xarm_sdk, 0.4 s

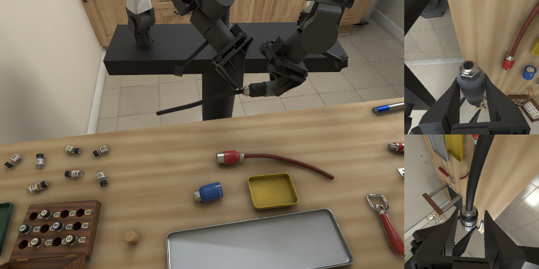R 394 3 946, 46 67 -58, -74 -7 -67, 42. L 395 110 937, 1 -46 -89, 99 12 -4, 39. Camera 833 -88 1344, -58 0 -82, 1 100 -1
right.set_servo_cartesian([393.5, 3.0, 946.0, -131.1, 27.7, -56.8])
right.set_gripper_position(476)
left.set_servo_cartesian([394.7, 110.5, 937.2, -177.2, 27.1, 97.9])
left.set_gripper_position(441)

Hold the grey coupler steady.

right.set_servo_cartesian([400.6, 9.7, 943.9, -128.8, 26.4, -54.6])
right.set_gripper_position(442)
left.set_servo_cartesian([394.8, 110.5, 937.1, -177.2, 27.1, 97.9])
left.set_gripper_position(328)
